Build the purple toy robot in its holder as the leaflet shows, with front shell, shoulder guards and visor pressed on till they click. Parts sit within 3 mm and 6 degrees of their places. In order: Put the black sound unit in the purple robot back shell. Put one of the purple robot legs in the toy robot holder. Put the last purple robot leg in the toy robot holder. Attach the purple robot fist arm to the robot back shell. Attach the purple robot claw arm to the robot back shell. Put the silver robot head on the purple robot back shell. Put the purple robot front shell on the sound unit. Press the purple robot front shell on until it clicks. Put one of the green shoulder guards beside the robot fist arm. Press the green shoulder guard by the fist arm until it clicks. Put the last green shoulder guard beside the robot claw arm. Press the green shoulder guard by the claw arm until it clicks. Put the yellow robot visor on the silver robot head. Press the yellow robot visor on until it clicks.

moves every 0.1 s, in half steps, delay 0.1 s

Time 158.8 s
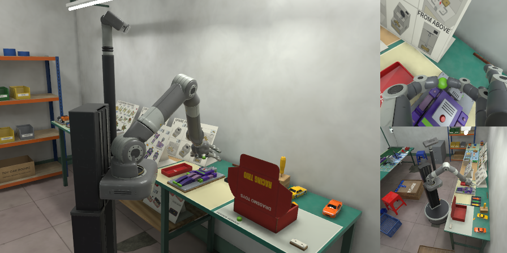C513 R529658695527571565596482480016t500477658i530599675m500517660r470598674e495532590

R493542491
R496530498t500504498m500492495e497514520
R500514498500502500500m500493496r500499500
R498504500t500502499i500502499m500496497r500502499
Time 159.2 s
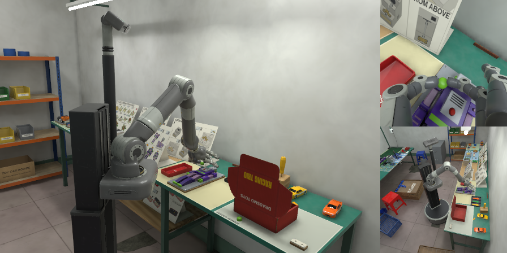C513 R527666692532572562594481473016t500477658i530596676m500517661r470595676e493534595

Ri500506497r500507497
Ri500508495r500509496
Ri500508495r500508496
hold
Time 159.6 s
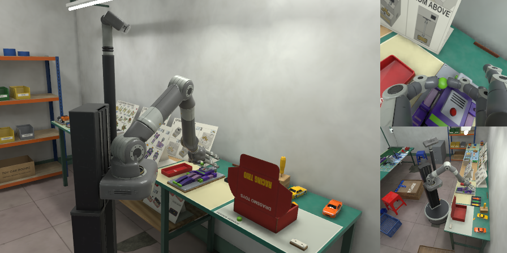C513 R527667692533571562594481472016t500477658i530600674m500517660r470601674e492534596

Ri500504498r500504497
hold
hold
Ri500505497r500505497
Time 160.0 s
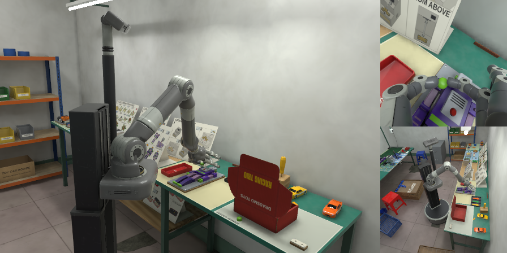C513 R527667692533571562594481472016t500477658i530606670m500517660r470606671e492534596

Ri500505497r500505497
Ri500505497r500505497
Ri500505496r500505496
Ri500505496r500505496
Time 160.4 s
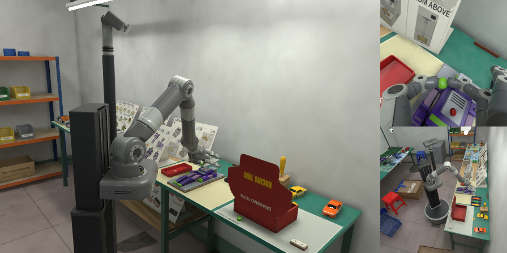C513 R527667692533571562594481472016t500477658i530611667m500517660r470611667e492534596

Ri500505496r500505496
Ri500505496r500505496
hold
hold
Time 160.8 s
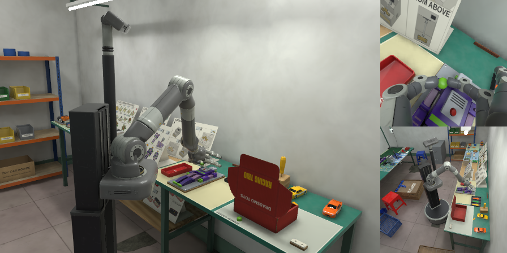C513 R527667692533571562594481472016t500477658i530617663m500517660r470617663e492534596

R498502500500500502500
R498506502
R498510502500500502500
R498512500
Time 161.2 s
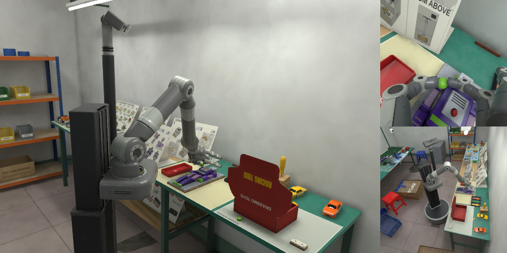C513 R527668692532572562594482472017t500477658i530618661m500517660r470618661e493535596

R500512500
R500512500
R500512500
R500508500
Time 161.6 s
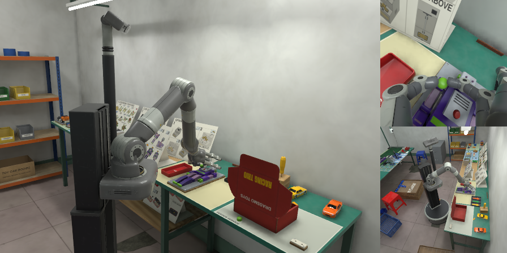C513 R527671692532572562594482472017t500477658i530618661m500517660r470618661e494537597

hold
R500500500
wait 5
Rt500501500i500501499m500498499r500501499
Rt500499500i500501500m500499500r500501500
Rt500498500i500500501m500502500r500500501
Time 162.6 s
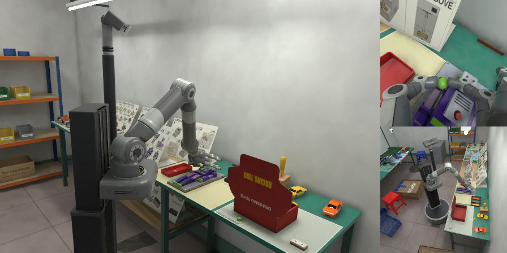C513 R527671692532572562594482472017t500477658i530619661m500517660r470619661e495538597

Rt500497500i500499501m500503500r500499501
Rt500496500m500505500
Rt500498500i500502498m500506500r500502498
Ri500505496r500505496
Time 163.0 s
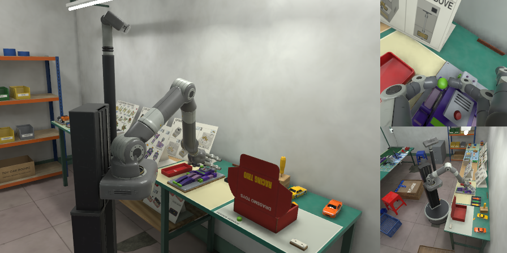C513 R527671692532572562594482472023t500474658i530618662m500520660r470618662e495538597

Ri500505496r500505496
Ri500504497r500504497
hold
R500496500
R500490500
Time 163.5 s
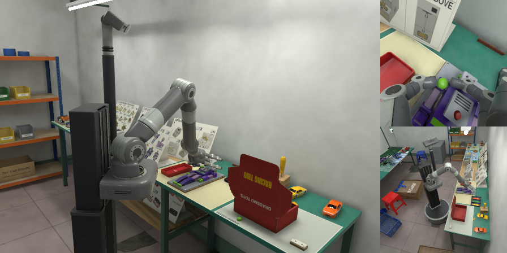C513 R527671692532572562594482472027t500474658i530624657m500524660r470625657e495538597

R500484498
R498478498
R498480500
R500490500
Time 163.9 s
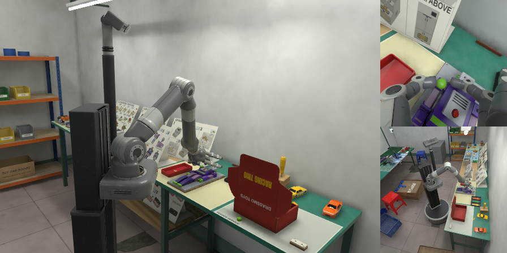C513 R527668692532572562594482472027t500474658i530624657m500524660r470625657e494535596

hold
hold
hold
hold
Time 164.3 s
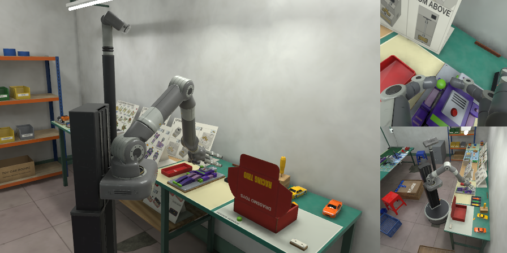C513 R527667692532572562594482472027t500474658i530624657m500524660r470625657e493535596

R500500500494492504500t500505500m500495500
R500500500487484507500
R502500500485478507500t500505500m500495500
R502502498483474509500t500504500m500494500
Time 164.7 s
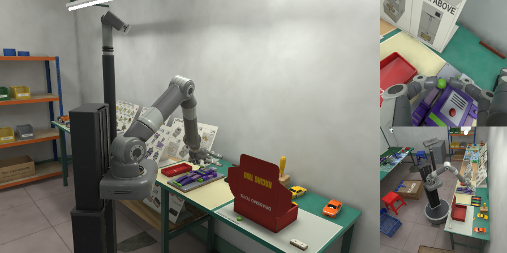C513 R526667692525577559597484481020t500477658i530624657m500520660r470625657e494534595

R504504498481474509500m500495500
R502502498479476507500t500503500m500494500
R502502500480476505500t500504500m500494500
R500502502480474505500t500504500m500494500
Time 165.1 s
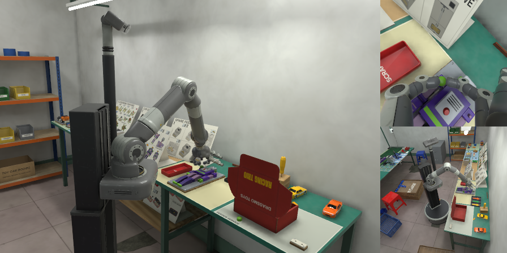C513 R527668692510585551599487502011t500480658i530624657m500514661r470625657e496536594

R502504500480474505500t500504500m500494500
R502504500480476503500t500505499
R500502500480476501500t500505499
R498502500478474500500t500505499
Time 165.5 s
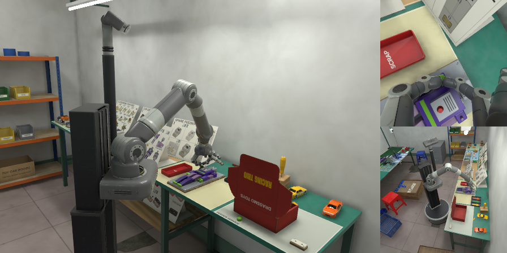C513 R527669691499592538597492523000t500485658i530624657m500508661r470625657e497539597

R500502500478476500500t500505500
R502504500480476499500t500500499m500498499
R498504502482478497500t500501499i500497503m500495498r500498502
R500502500484482497500i500494505r500495504
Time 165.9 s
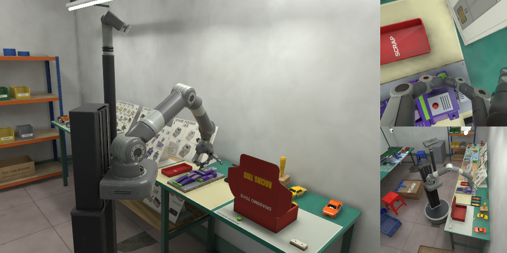C513 R527670691494597523591496542000t500488658i530624657m500508661r470625657e495544603

R498502500490490497500t500502499i500494505m500496498r500494505
Rt500508495m500487491
R500500500500500500500t500514491i500494505m500478484r500493506
Rt500518488i500492506m500473479r500492506
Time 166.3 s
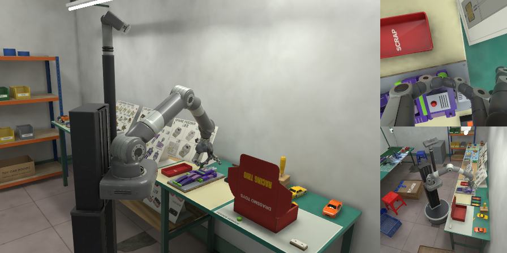C513 R526670691494598516588497548000t500488657i530618662m500506660r470619662e494547606

Rt500517489i500492506r500492506
Ri500494504r500494504
Ri500494504r500499501
R498504500i500494504r500501499
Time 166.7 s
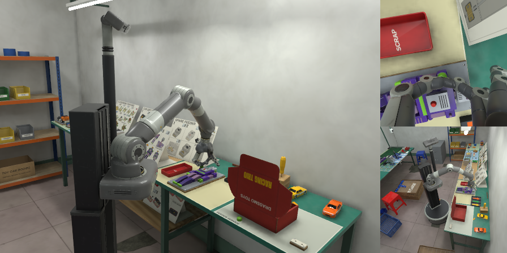C513 R526670691494598516588498548000t500489657i530610669m500505659r470606671e494547606

R498508500i500494503
R500512500t500513491i500492504m500479484r500498501
R500518500t500509494i500492505m500484489r500496502
R500522500t500514491i500492504m500476483r500502499
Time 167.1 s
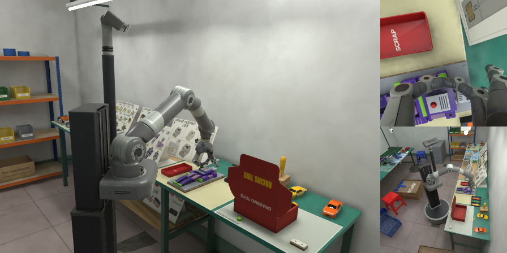C513 R526671691494598517588497548000t500489656i530601674m500506658r470602674e494548606

R498526500t500515491i500496502m500475482r500506496
R498526500i500503498m500475483
R500528500i500502498r500506496
R500530500
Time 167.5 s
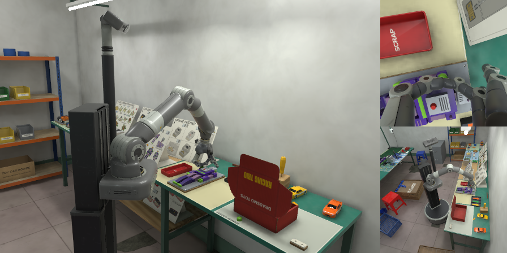C513 R526672691494598517588497548000t500489654i530598675m500505656r470601675e494548607

hold
Ri500497501m500475485r500506496
hold
R500526500t500515493
R500514498t500507497i500507497m500486492r500509494
R500502498t500492502i500520489m500507501r500518488
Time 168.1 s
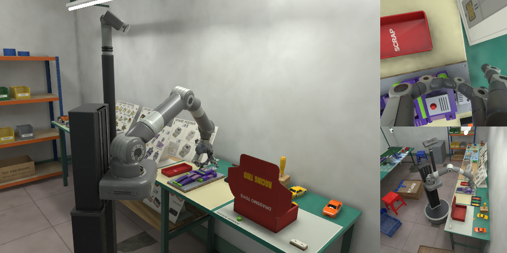C513 R526672691494598517588497548000t500489654i530595676m500505656r470602674e494548607

R500490498t500481504i500522486m500523504r500515489
R498474498t500480504i500522484m500524504r500519485
R500448498r500513489
R500428498
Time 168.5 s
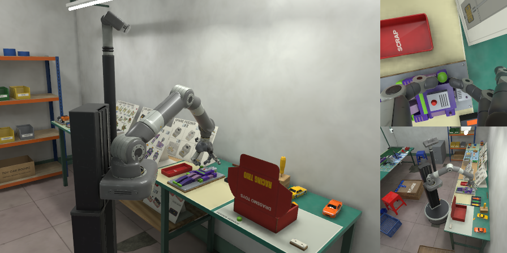C513 R526668691494598517588498548029t500473658i530620661m500525660r470618663e494546606

R500416500r500503497
R500412500t500499500r500501499
R500412500
R500412500
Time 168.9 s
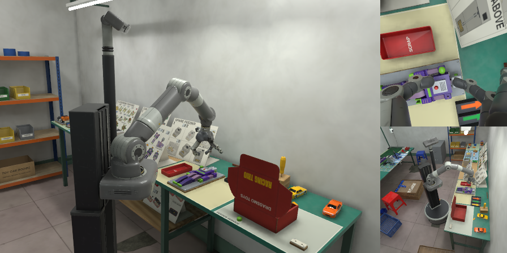C513 R526649691494598517588497548038t500468658i530624657m500530660r470625657e490538601

R500414500
R498414500
R500414500
R500414500
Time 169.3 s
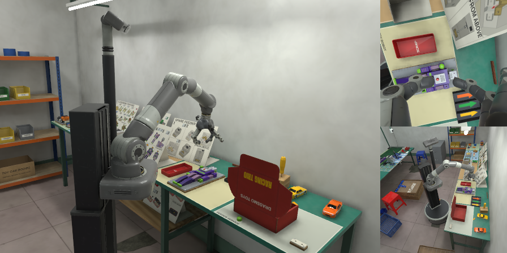C513 R526630691494598517588497548038t500468658i530625657m500530660r470625657e486530597

R500414500
R500416500
R500430498
R500446500
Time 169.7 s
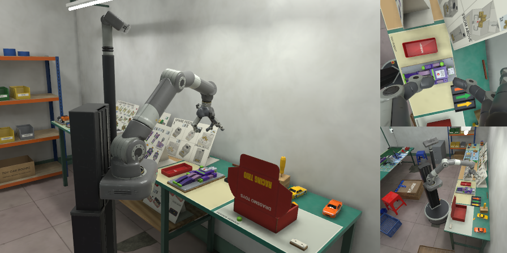C513 R526611691494598517588497548038t500468658i530625657m500530660r470625657e483526594

R500472500
R500490500
hold
hold
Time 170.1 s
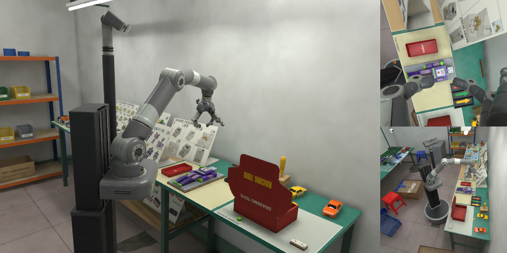C513 R526605691494598517588497548038t500468658i530625657m500530660r470625657e482525594

hold
B500500495
B500500486
B500500475
R504500496 B500500465
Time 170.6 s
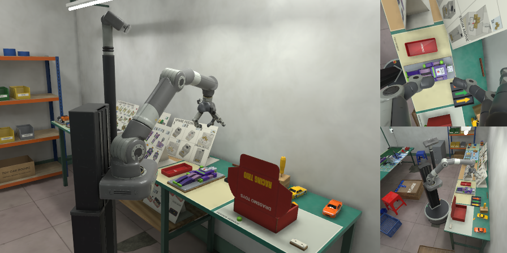C513 R529605689494598517589497546038t500468658i530625657m500530660r470625657e483525593

B500500456
B500500448
B500500441
R502500498 B500500434
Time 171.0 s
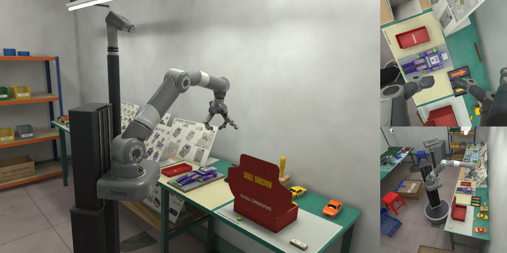C513 R547605674496598517594497534038t500468658i530625657m500530660r470625657e489525585

B500500429
B500500425
B500500423
B500500422
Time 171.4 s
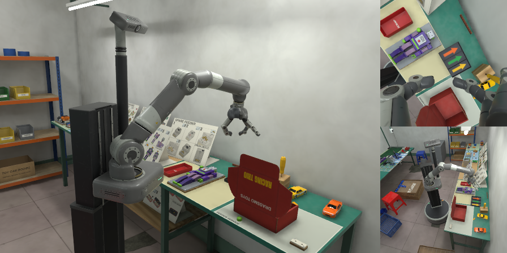C513 R573605644500598518599498513038t500468658i530625657m500530660r470625657e498525570

B500500422
B500500423
B500500425
B500500430
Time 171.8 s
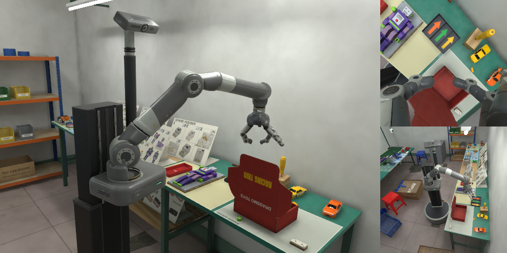C513 R594605606504598517599498489038t500468658i530625657m500530660r470625657e502525552

B500500436
B500500442
B500500449
B500500457
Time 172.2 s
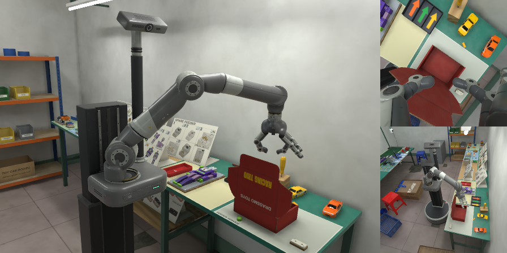C513 R603605571508598516595498469038t500468658i530625657m500530660r470625657e503525536

B500500467
R499500504 B500500477
B500500487
R499498504 B497500495
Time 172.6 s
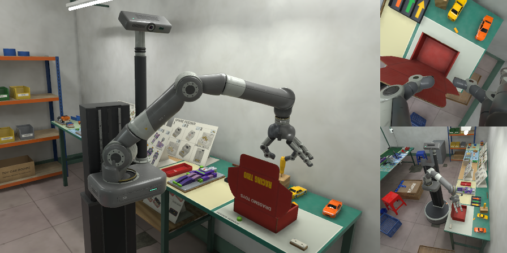C513 R605605553509598515592498460038t500468658i530625657m500530660r470625657e502525528

B487500500
B472500501
R496498505 B459500501
B452500501
